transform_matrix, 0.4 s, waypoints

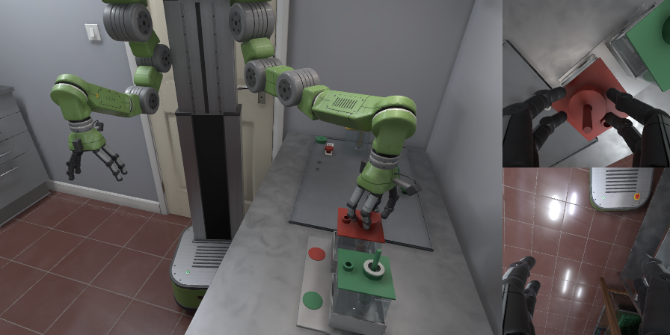R 374 -266 972, 0 0 -100, 0 100 0, 126, tips 18 -74 147, 18 74 147, -18 74 147, -18 -74 147. L 547 504 971, 0 0 -100, 59 -80 0, 51, tips 18 33 147, 18 -34 146, -18 -34 147, -18 34 146. Base. Camera 1124 243 1454, -85 -4 -52, -4 100 -1
right matrix: -1.000 0.000 -0.002 0.374 0.000 1.000 0.000 -0.266 0.002 0.000 -1.000 0.972; gripper: 0.126; thumb: 0.018 -0.074 0.147; index: 0.018 0.074 0.147; middle: -0.018 0.074 0.147; ring: -0.018 -0.074 0.147
left matrix: 0.804 0.595 0.003 0.547 0.595 -0.804 0.000 0.504 0.002 0.002 -1.000 0.971; gripper: 0.051; thumb: 0.018 0.033 0.147; index: 0.018 -0.034 0.146; middle: -0.018 -0.034 0.147; ring: -0.018 0.034 0.146
base: 0.000 0.000 0.000

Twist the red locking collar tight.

right matrix: -1.000 0.000 -0.001 0.374 0.000 1.000 0.000 -0.265 0.001 0.000 -1.000 0.972
left matrix: -0.029 1.000 -0.001 0.546 1.000 0.029 0.002 0.504 0.002 0.000 -1.000 0.971; thumb: 0.018 0.034 0.147; ring: -0.018 0.034 0.147
